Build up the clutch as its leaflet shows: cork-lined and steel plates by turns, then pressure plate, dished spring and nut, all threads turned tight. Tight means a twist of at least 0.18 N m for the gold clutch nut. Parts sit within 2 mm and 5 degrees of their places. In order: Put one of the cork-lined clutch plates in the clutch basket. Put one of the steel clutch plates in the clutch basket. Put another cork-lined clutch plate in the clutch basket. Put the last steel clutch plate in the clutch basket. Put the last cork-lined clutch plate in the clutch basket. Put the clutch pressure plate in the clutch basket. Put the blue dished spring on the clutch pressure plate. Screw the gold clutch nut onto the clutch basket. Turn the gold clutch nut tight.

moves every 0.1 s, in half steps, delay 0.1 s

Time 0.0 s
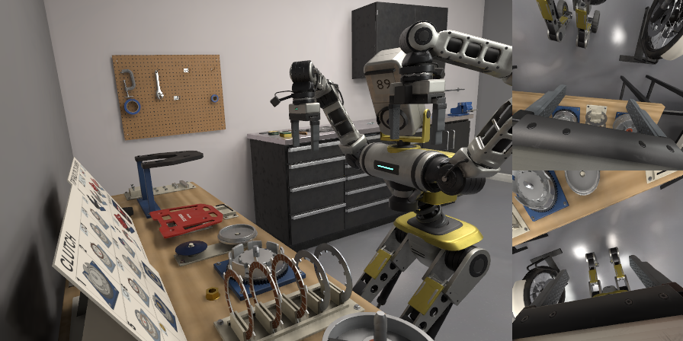C512 R535538490500600500467500594110e564499554 L588528430500600500533500406110e654501425

hold
R500496500 L500496500
R500488500e500488500 L500488500e500488500
R500478500e500476500 L500478500e500476500
R500466500e500464500 L500466500e501464498
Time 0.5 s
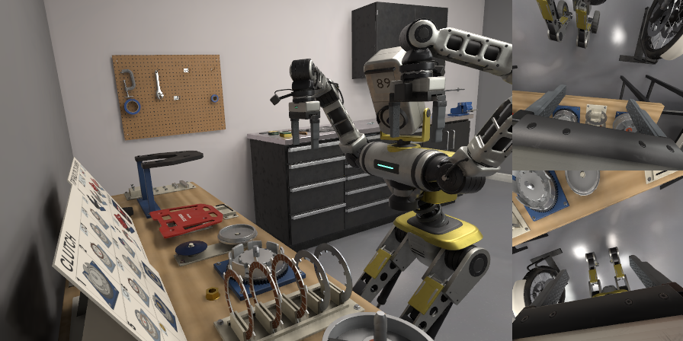C512 R535536490500600500467500594110e564498554 L588527430500600500533500406110e654500425

R500456500e500460500 L500456500e500458500
R500448500e500458497 L500448500e498454503
R500450500e500458497 L500450500e498456503
R500456500e501458498 L500456500e500458500
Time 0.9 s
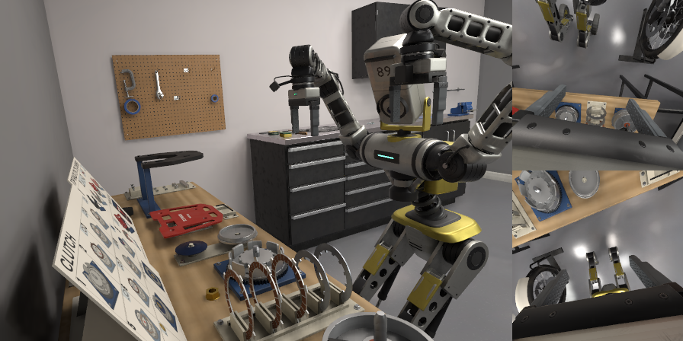C512 R535526490500600500467500594110e564490554 L588517430500600500533500406110e654492425

R500460500e500458500 L500460500e500458500
R500458500e500458500 L500458500e500458500
R500458500e500458500 L500456500e500458500
R500460500e500458500 L500460500e500458500
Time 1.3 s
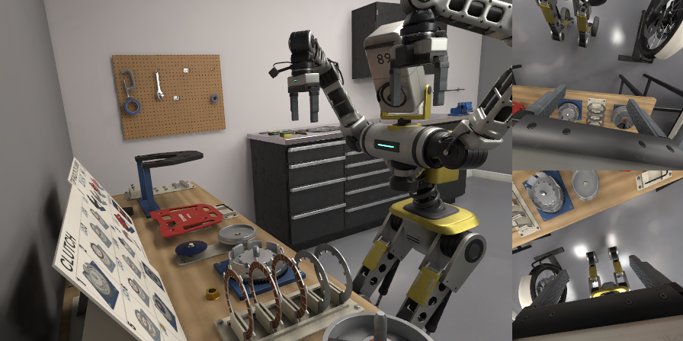C512 R535517490500600500467500594110e564481554 L588507430500600500533500406110e654483425

R500460500e500458500 L500460500e500458500
R500458500e500458500 L500458500e500458500
R500458500e500458500 L500458500e500458500
R500460500e500458500 L500460500e500458500
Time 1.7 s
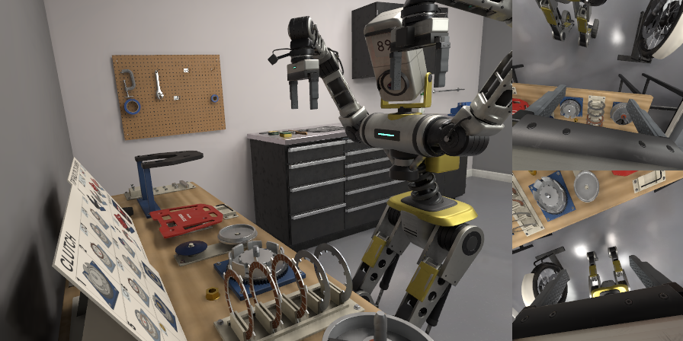C512 R535509490500600500467500594110e564472554 L588499430500600500533500406110e654473425

R500458500e500458500 L500458500e500458500
R500458500e500458500 L500458500e500458500
R500460500e499458502 L500460500e501458498
R500458500e500458500 L500458500e500458500
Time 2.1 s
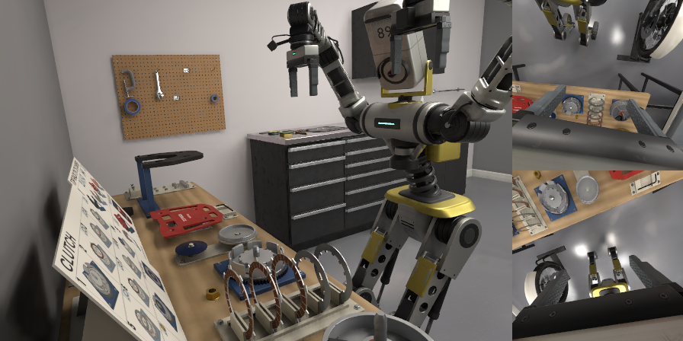C512 R535499490500600500467500594110e564462554 L588489430500600500533500406110e654464425

R500460500e500458500 L500460500e500460500
R500468500e499460502 L500468500e502462497
R500478500e499466504 L500480500e504470495
L500490500
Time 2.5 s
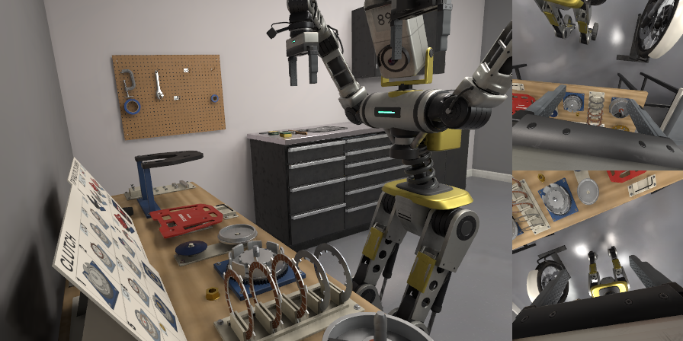C512 R535491490500600500467500594110e564454554 L588482430500600500533500406110e654456425

hold
hold
hold
hold
B502500502
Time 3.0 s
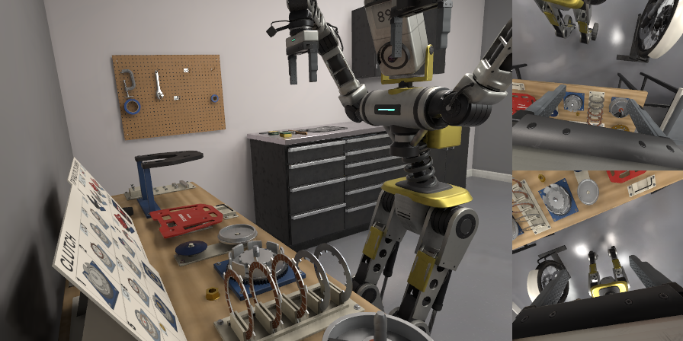C512 R535490490500600500467500594110e564451554 L588481430500600500533500406110e654454425

B511500510
B524500521
B537501533
L495502496 B548502542
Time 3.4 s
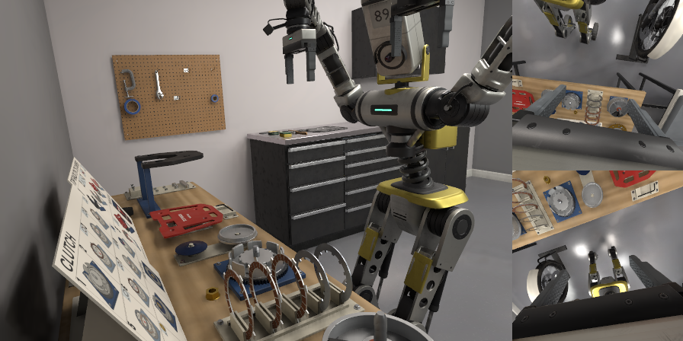C512 R530490484500600500463500593110e559451551 L586481426500600500537500407110e653454424

B556503550
R500500497 B561503555
B563503557
B563503556
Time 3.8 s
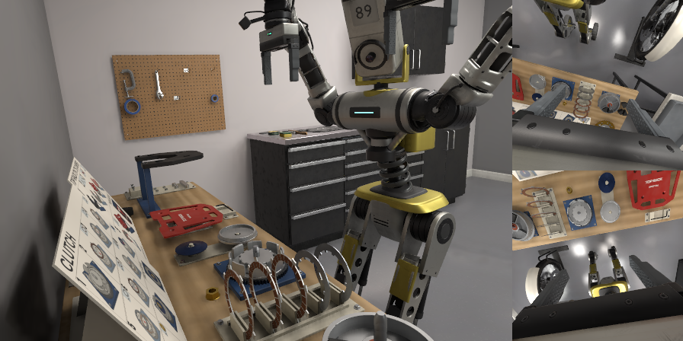C512 R514490459500600500449500586110e534451531 L578481411500600500551500414110e645454419

B559503552
B551503546
B542502538
B531501528
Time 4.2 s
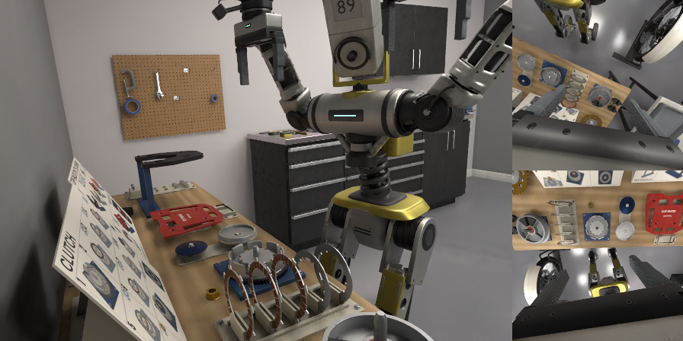C512 R503491432500600500437500578110e511451505 L573481394500600500563500422110e638454412

B518500516
R500498504 L500498504
hold
hold
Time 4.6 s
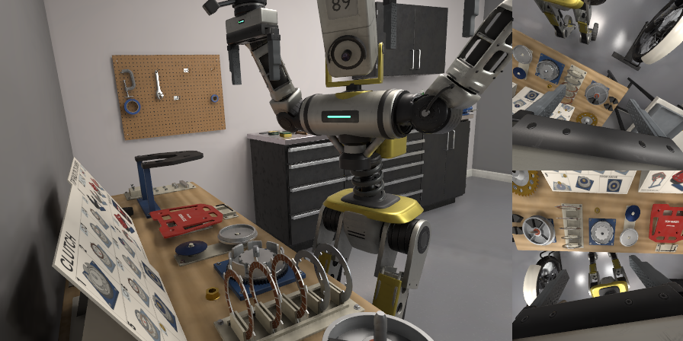C512 R500490425500600500434500575110e503451495 L572481389500600500566500425110e635454410

L499500498
hold
hold
hold
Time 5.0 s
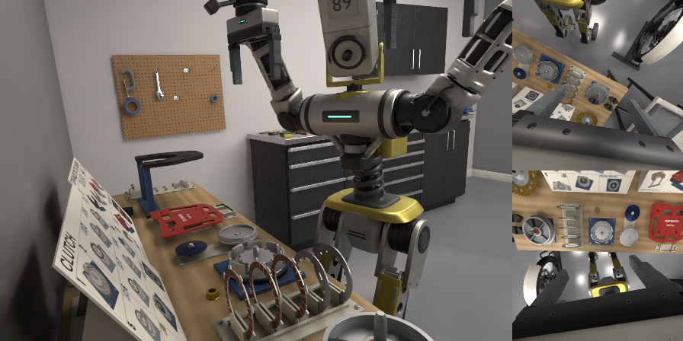C512 R500490425500600500434500575110e503451496 L572481390500600500566500425110e635454410

E495505
E474523
E442551
E411578
E394594
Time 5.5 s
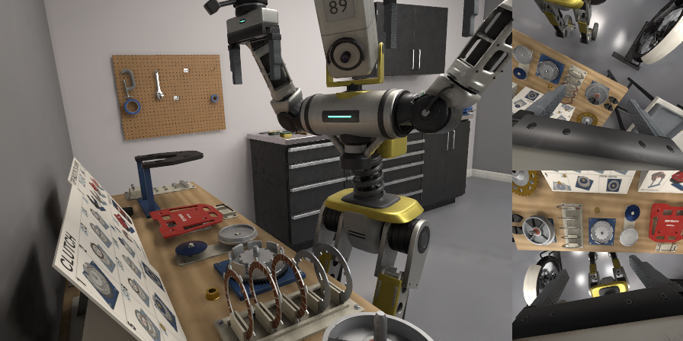C512 R500490425500600500434500575110e503451496 L572481390500600500566500425110e635454410

E396592
E419572
hold
hold
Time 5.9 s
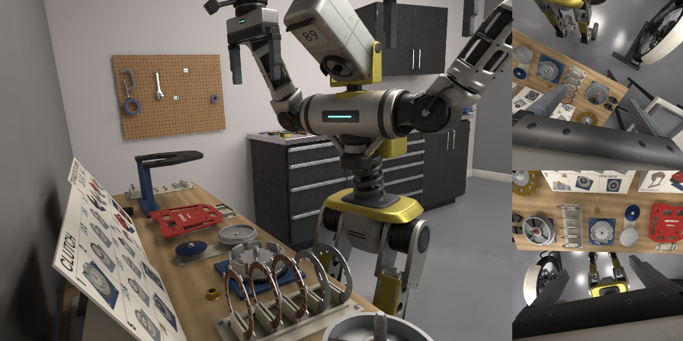C512 R500490425500600500434500575110e503451496 L572481390500600500566500425110e635454410

hold
hold
hold
hold
hold
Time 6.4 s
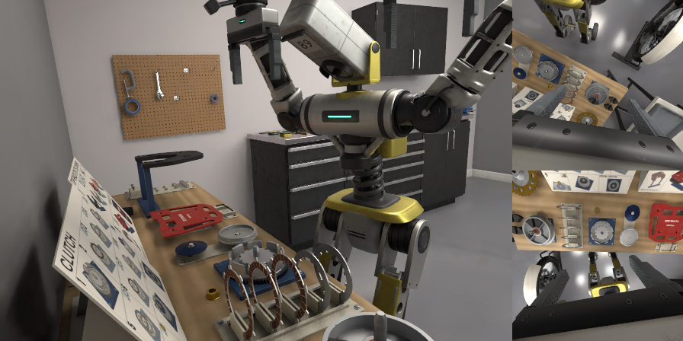C512 R500490425500600500434500575110e503451496 L572481390500600500566500425110e635454410

hold
L499502502502498501500
L496504503504496504500
L495506502507492508500
L494508504511488510500
L492510507516484513500
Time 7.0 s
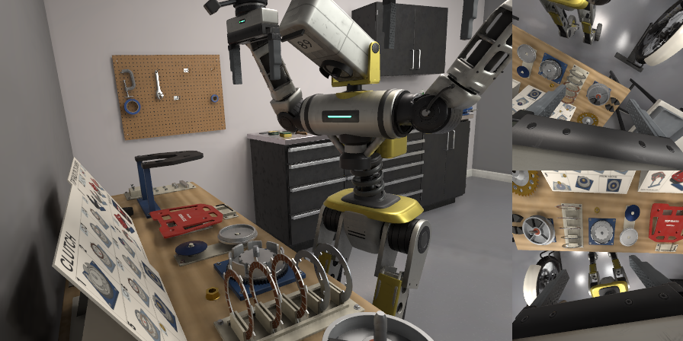C512 R500490425500600500434500575110e503451496 L571482390497600503568504427110e636455409

L486510511520478514500
L483510512525474517500e518512496
L481508515530470520500e521516495
L479506516536468522500e525522490
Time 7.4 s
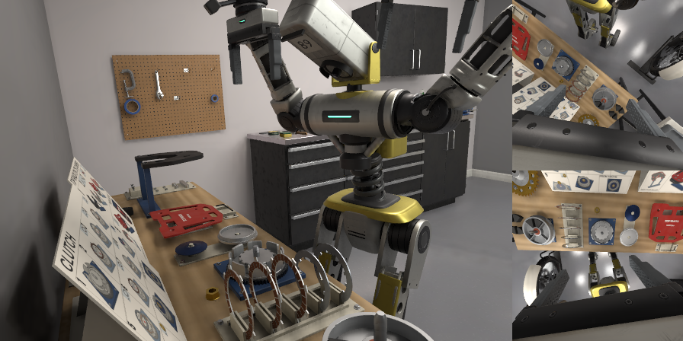C512 R500490425500600500434500575110e503451496 L568484392485598516577522440110e639457408

L474502516540464522500
L471496517547460522500
L470490516557456520500
L469482513565454517500
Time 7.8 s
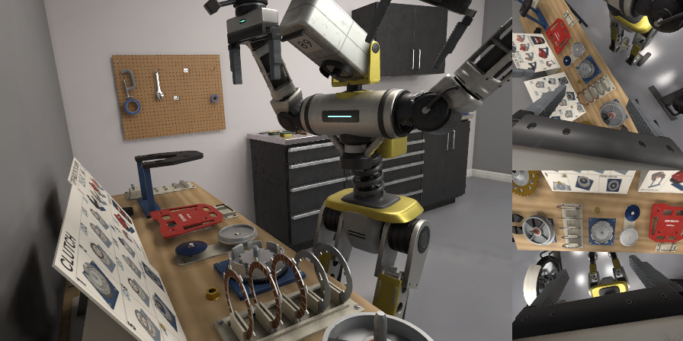C512 R500490425500600500434500575110e503451496 L563484396462585536583548473110e645463405

L469474509572454516500e526538484
L468466502580454513500
L468460493592454508500
L470456483601456504500
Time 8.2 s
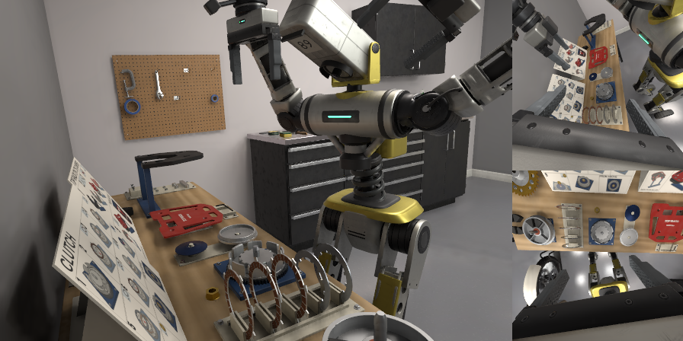C512 R500490425500600500434500575110e503452496 L556479398437553557576557531110e650471401

L473454469609462501500
L476454454618468497500e518558473
L477462439627476492500e514562471
L478474428633484488500e510562471
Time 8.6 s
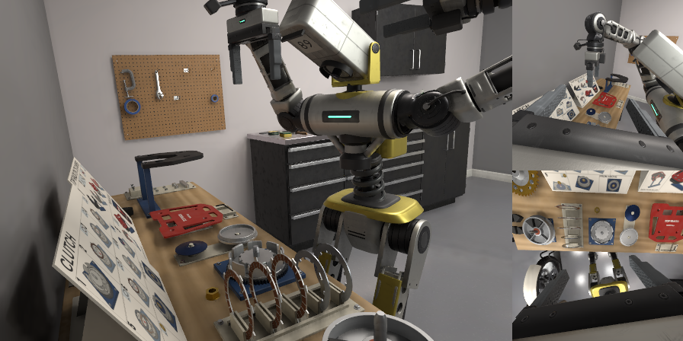C512 R500490425500600500434500575110e503451496 L550469391419504558558508581110e655482396

L477490417640492485500e505564471
L473510411647500484500e500562473
L467536410652510482500e496564473
L457562416654518479500e490568470
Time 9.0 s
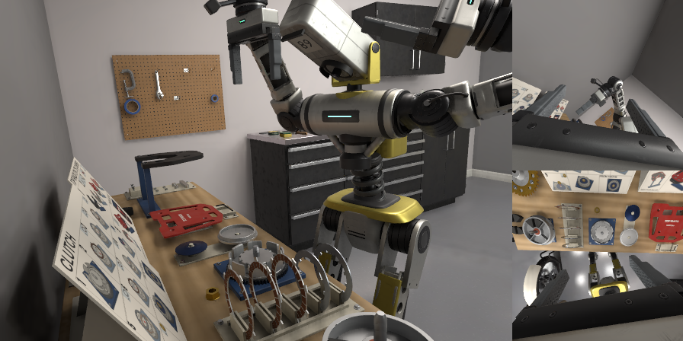C512 R500490425500600500434500575110e503451496 L546466376414466537550436558110e656495390

L448588429657526478500e486566470
L439610452659532477500e479560471
L431632481660536475500e473556473
L427642508636532470500e469556473
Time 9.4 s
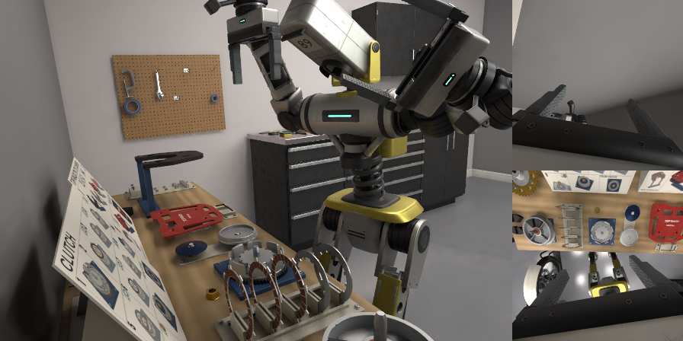C512 R500490425500600500434500575110e503451496 L535485359409459497535427442110e653509384

L427642526586522462500e461552471
Re500500500 L430634532547516459500e455542473
Re500502500 L432618533533514456500e447532471
Re502502501 L435610537530512454500e441522470
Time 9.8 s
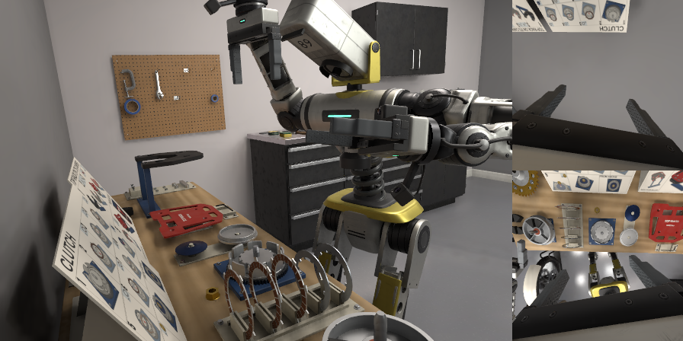C512 R500490425500600500434500575110e503451496 L519515363401488493509482402110e644520378

L438604543526512453500e437512470
L448600546519510449500e436500472
L456588534499510448500
L464576518479514449500
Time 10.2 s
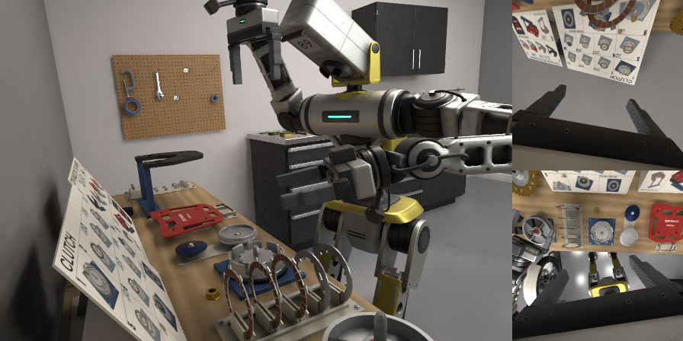C512 R500490425500600500434500575110e504451496 L505538371403523503497500400110e631524371

L472566511469520451500
L480556513468524453500
L487548516469526455500
L495542520471528456500
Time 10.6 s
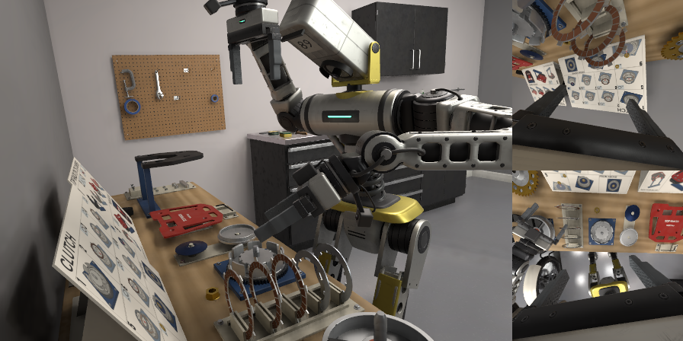C512 R500490425500600500434500575110e504451496 L499552375418557507481485403110e616523367

L502532519474530458500
L508524520476532459500
L512518517478532460500
L514512516479532462500
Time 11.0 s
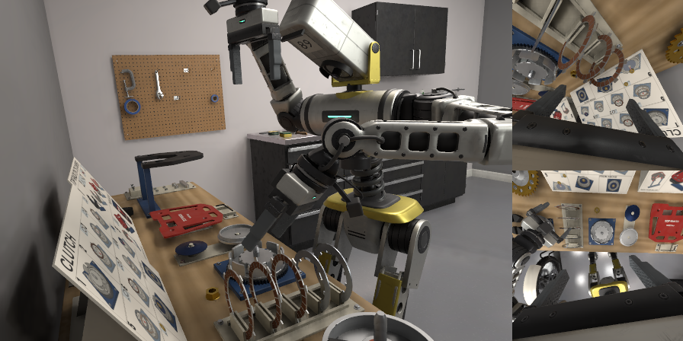C512 R500490425500600500434500575110e504451496 L499559379442581509454477414110e602520366

L517504515481530466500
L520498514483528467500
L521496513487526469500
L519492512487526471500
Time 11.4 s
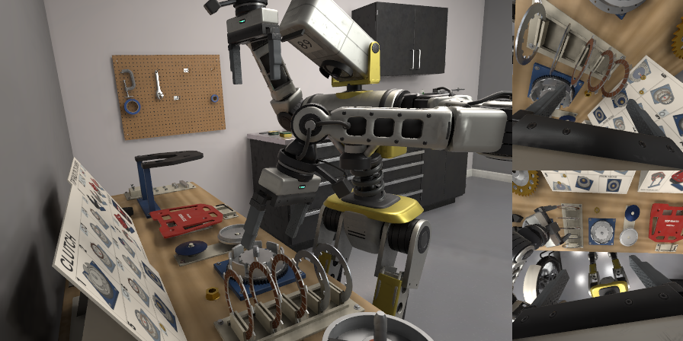C512 R500490425500600500434500575110e504451496 L502561382468594507430482431110e591515367

L518490509490524475500
L516490508491520478500e469492509
L514488507492518480500
L513490506493514483500
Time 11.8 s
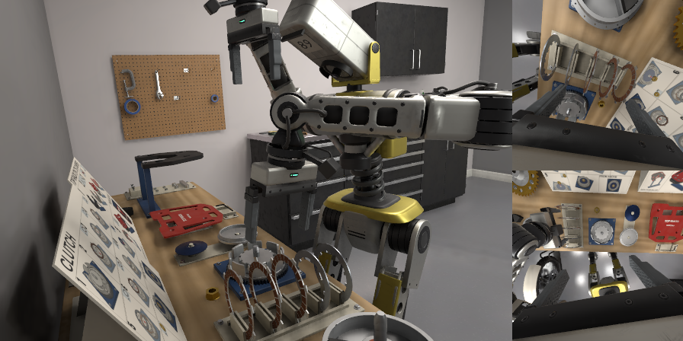C512 R500490425500600500434500575110e503451496 L506559384487599504417491445110e584512369

L512490504496512487500
L510492503496510489500
L506494501496506494500
hold
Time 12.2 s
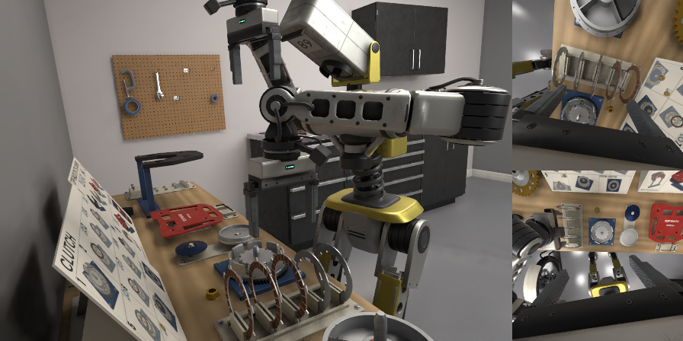C512 R500490425500600500434500575110e503451496 L509557385498600501411499454110e580510370

L500500500501502498500
hold
hold
hold
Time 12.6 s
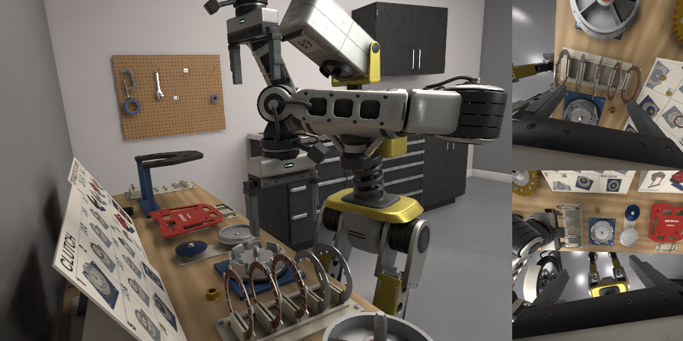C512 R500490425500600500434500575110e503451496 L509556385500600500410500455110e579510370

R496514513500502500500 L500506500500500500460
R487530530500504500500e471500535 L500516500500500500460
R478548549500508500500e452506556 L499528502498500499460
R472562564500510500500e436514571 L499538502498500499460
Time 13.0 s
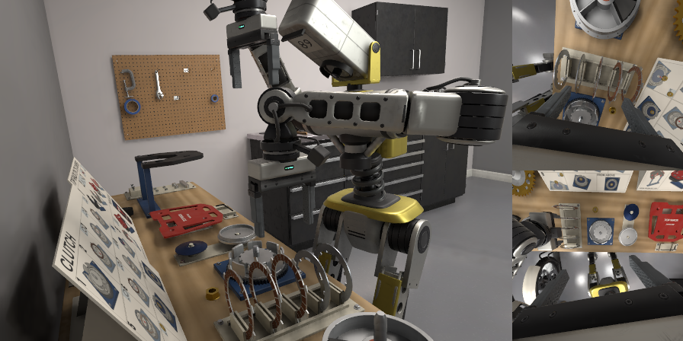C512 R499493428500600500435500576110e501451499 L509558385500600501410500456077e579510370

R470570572500512500500e437518576 L500544500500500500460
R468574573500512500500e437528576 L501544498500498500486
R468574573500512500500 L500542500
R469574576500512500500e450536573 L499540502
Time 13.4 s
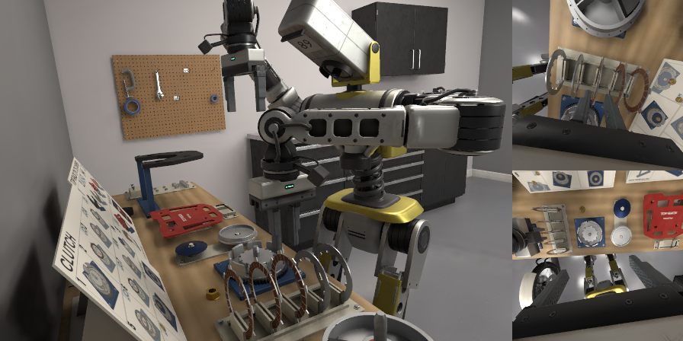C512 R493508443500600500442500581110e487455515 L509567385500600500411500455024e579514370

R469574576500512500500e451544572 L500532500
R470574574501512498500e458548571 L500522500
R468574573501512498500e459558569 L500510500
R470568570502510501500e467558566
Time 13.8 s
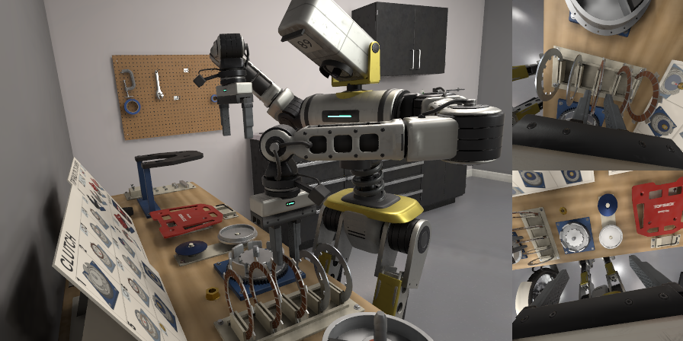C512 R486524459500600499449501586110e477464531 L509574386500600500411500455024e579518370

R477554555502508501500 L500500500
R486536538500506500500
R494518517e491520518
R497506505e494510504
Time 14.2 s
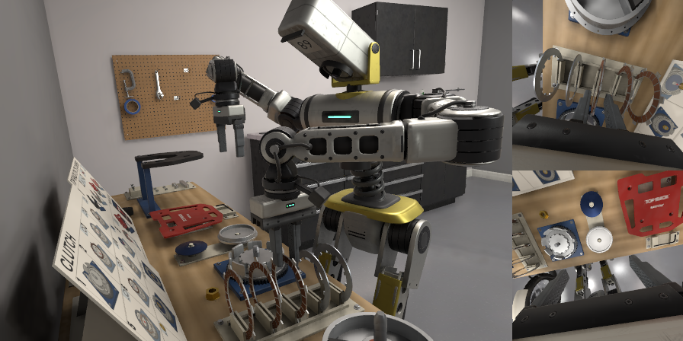C512 R480536471500600499455501589110e472474543 L509574386500600500411500455024e579518370

hold
hold
L500500500500500500476
hold
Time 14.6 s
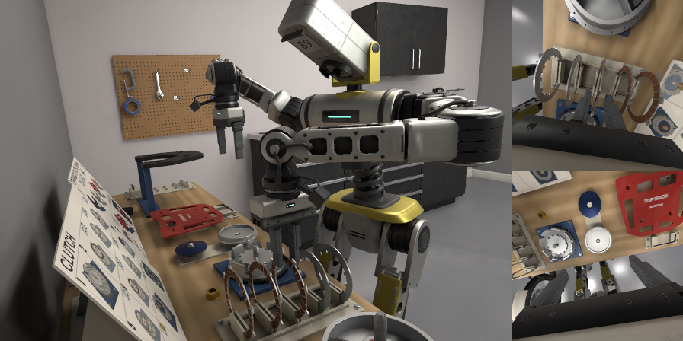C512 R480537472500600499455501589110e471475543 L509574386500600500411500455024e579518370

hold
hold
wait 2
L500488500
L500474500
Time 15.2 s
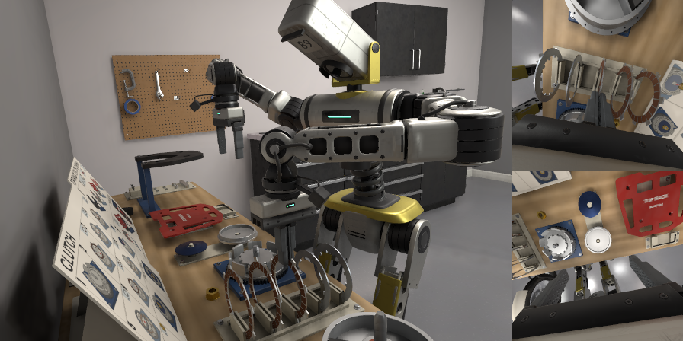C512 R480537472500600499455501589110e471475543 L509574386500600500411500455002e579518370

L498456504501502503500
L496444512499502506500
L490444533496504513500
L481452555494506521500
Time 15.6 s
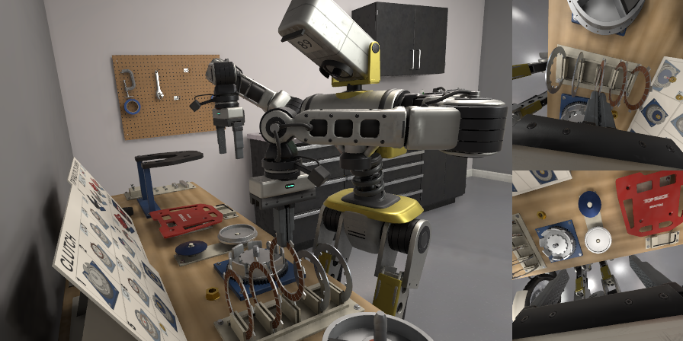C512 R480537471500600499455500589110e471475543 L508564387497600499410497456002e580514370

L477460573492508530500
L477464582492510534500e494484504
L480472580492510534500
L485482571492510534500
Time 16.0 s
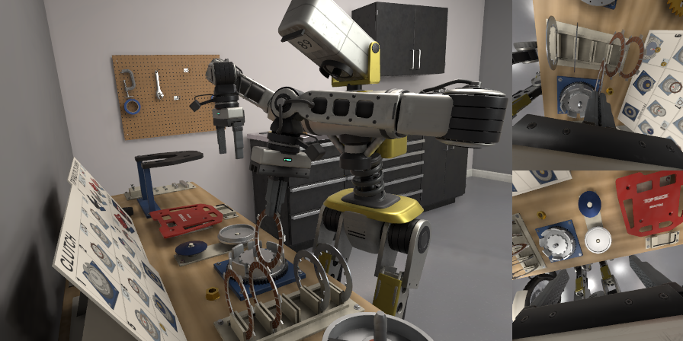C512 R480537472500600499455500589110e471475543 L504556403475597493411474462002e579511370

L493500555491510536500
L501514538491510536500
L507522530492510534500
L508526529492510534500
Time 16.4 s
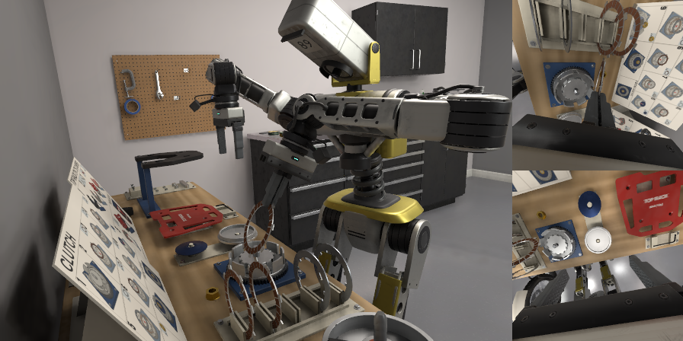C512 R480537472500600499455501589110e471475543 L502556414450586489419449471002e581513370

L507530530491510536500
L508530529491510536500
L506530528492510534500
L504530527491510536500
